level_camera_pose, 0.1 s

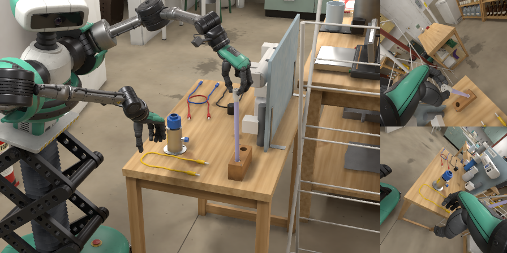R -150 842 1504, 0 100 -1, 44 1 90, 59, tips 15 10 124, 21 84 125, 4 84 125, -12 85 122, -27 84 111. L 129 687 1556, 0 100 0, -87 0 49, 13, tips 16 -34 123, 23 -62 125, 5 -62 124, -10 -40 60, -21 -39 54. Base. Camera 1760, -1 46 89, 100 2 0
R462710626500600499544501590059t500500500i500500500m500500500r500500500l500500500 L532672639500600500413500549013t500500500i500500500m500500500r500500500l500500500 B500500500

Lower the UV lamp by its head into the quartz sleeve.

Rl499504499 L532662639500600500413500549000t502473488i498516495m500514494r500499498l500500499
